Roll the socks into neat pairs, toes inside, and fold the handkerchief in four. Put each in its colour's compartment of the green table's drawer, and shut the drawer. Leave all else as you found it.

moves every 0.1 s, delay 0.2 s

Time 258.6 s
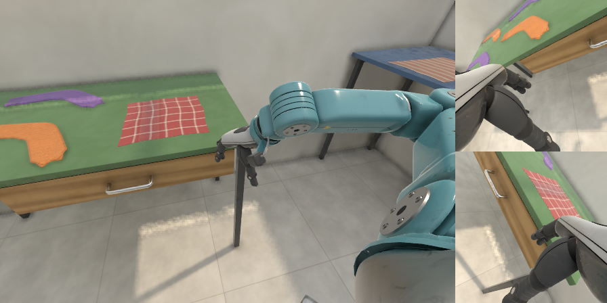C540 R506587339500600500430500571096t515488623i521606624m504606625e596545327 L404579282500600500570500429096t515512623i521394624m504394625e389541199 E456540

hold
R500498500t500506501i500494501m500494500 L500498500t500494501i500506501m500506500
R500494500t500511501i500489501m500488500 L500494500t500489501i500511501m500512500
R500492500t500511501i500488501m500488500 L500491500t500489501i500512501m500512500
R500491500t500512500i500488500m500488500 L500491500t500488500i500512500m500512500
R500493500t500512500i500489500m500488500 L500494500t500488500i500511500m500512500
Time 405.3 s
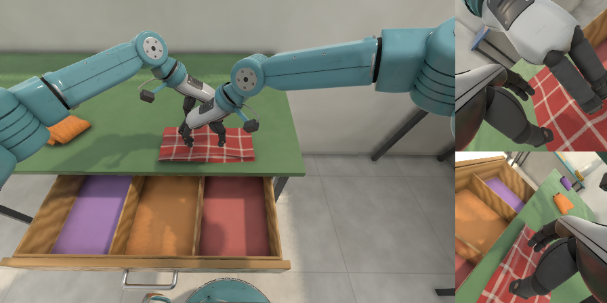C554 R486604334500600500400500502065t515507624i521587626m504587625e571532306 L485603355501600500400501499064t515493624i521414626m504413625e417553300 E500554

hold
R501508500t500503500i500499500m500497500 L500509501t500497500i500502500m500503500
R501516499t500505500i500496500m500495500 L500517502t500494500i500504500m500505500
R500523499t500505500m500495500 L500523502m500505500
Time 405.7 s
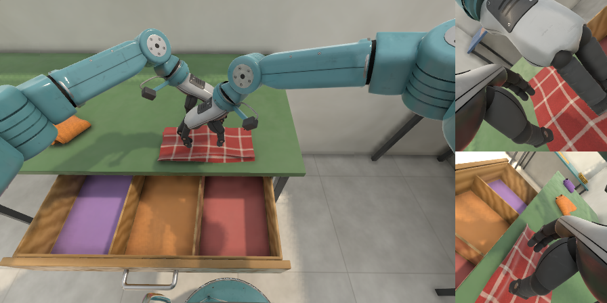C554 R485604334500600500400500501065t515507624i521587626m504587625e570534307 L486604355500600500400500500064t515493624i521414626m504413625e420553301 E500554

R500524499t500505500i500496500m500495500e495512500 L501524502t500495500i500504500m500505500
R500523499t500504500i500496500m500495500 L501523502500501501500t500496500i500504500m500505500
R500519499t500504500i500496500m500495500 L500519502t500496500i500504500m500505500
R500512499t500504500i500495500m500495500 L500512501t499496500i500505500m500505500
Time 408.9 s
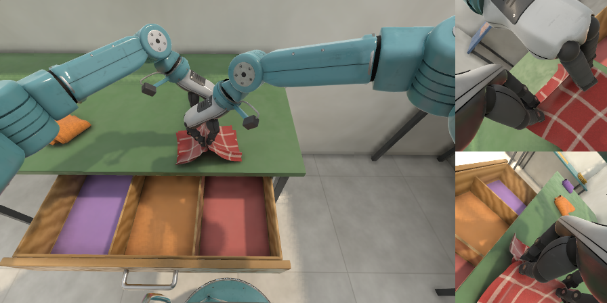C554 R486599334500600500400500501000t513536624i520549625m504550625e571532306 L486599356500600500400500501000t516464625i522450625m505450626e421551302 E500554

R500466500 L500466500
R500480500 L500480500
Rt504528488
hold
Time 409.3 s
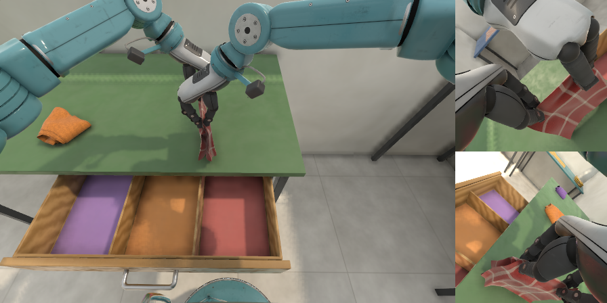C554 R485583334500600500400500501000t514536625i521549625m505550625e572522305 L486583356500600500400500501000t516464625i522450625m505450626e420542303 E500554

hold
hold
hold
R499501499 L501501500
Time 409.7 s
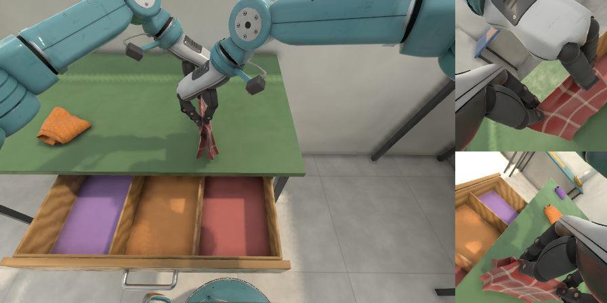C554 R485582334500600500400500501000t514536624i521549625m506550625e572521305 L486582356500600500400500501000t516464625i522450625m505450626e420542303 E500554

hold
R500500499
hold
hold
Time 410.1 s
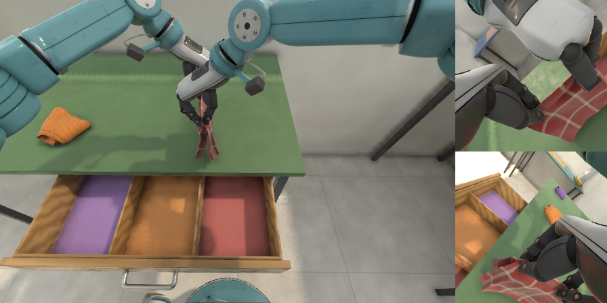C554 R485582334500600500400500501000t514536624i521549625m506550625e572521305 L486582356500600500400500501000t516464625i522450625m505450626e421542303 E500554

hold
hold
hold
hold
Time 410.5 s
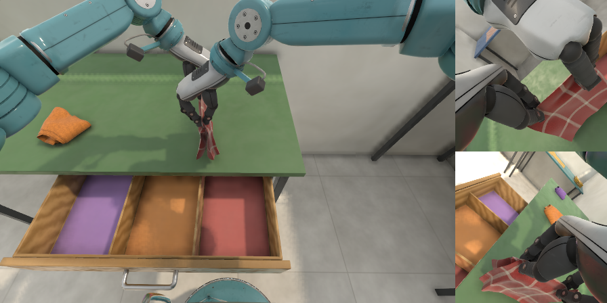C554 R485582334500600500400500501000t514536624i521549625m506550625e572521305 L486582356500600500400500501000t516464625i522450625m505450626e421542303 E500554

hold
hold
hold
hold
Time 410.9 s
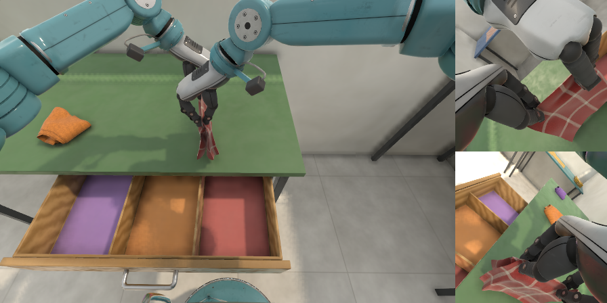C554 R485582334500600500400500501000t514536624i521549625m506550625e572521305 L486582356500600500400500501000t516464625i522450625m505450626e421542303 E500554

hold
hold
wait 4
R506500489 L506500489
R513501477 L513501477
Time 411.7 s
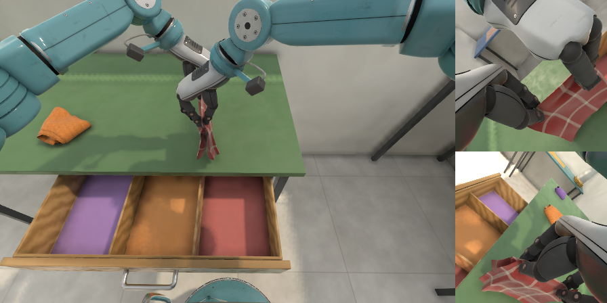C554 R485582334500600500400500501000t514536624i521549625m506550625e572521305 L486582356500600500400500501000t516464625i522450625m505450626e421542303 E500554

R520501466 L519501467
R523500460e527481488 L522501461
R525501457e527479485 L524501458e490499497
R525501457e526481484 L524500458e494497498
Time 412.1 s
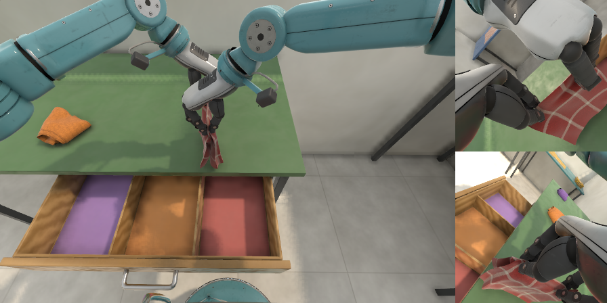C554 R490582325500600500400500501000t514536624i521549625m506550625e579518303 L491583348500600500400500501000t516464625i522450625m505450626e417543302 E500554

R525501457499499500500e524483484 L525500458e498497499
R524502457 L525502458500499500500
R522508460499499499500 L522508461
R519516464 L519516466
